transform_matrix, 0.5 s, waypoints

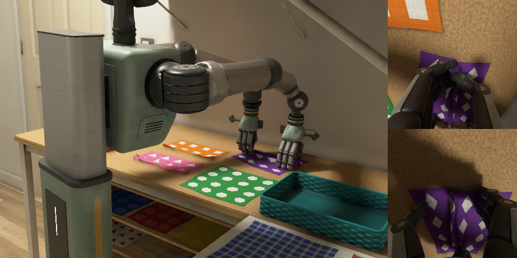R 706 -148 798, 0 0 -100, -99 -16 1, 100, tips 0 -60 145, 23 57 147, 0 58 146, -23 57 147. L 669 35 802, 0 0 -100, 99 15 0, 0, tips 0 7 144, 23 -2 144, 0 -11 148, -23 -3 145. Base. Camera -648 -1022 1373, 66 69 -28, 73 -69 3
right matrix: 0.157 -0.988 -0.005 0.706 -0.988 -0.157 -0.005 -0.148 0.004 0.006 -1.000 0.798; gripper: 0.100; thumb: 0.000 -0.060 0.145; index: 0.023 0.057 0.147; middle: 0.000 0.058 0.146; ring: -0.023 0.057 0.147
left matrix: -0.153 0.988 -0.003 0.669 0.988 0.153 0.000 0.035 0.000 -0.003 -1.000 0.802; gripper: 0.000; thumb: 0.000 0.007 0.144; index: 0.023 -0.002 0.144; middle: 0.000 -0.011 0.148; ring: -0.023 -0.003 0.145
base: 0.000 0.000 0.000

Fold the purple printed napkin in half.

right matrix: 0.156 -0.988 0.002 0.708 -0.988 -0.156 -0.001 -0.148 0.002 -0.002 -1.000 0.797; gripper: 0.101; thumb: 0.000 -0.061 0.144; index: 0.023 0.058 0.147
left matrix: -0.153 0.988 0.003 0.669 0.988 0.153 0.005 0.035 0.004 0.004 -1.000 0.800; thumb: 0.000 -0.003 0.139; index: 0.023 -0.001 0.144; middle: 0.000 0.000 0.144; ring: -0.023 -0.001 0.144
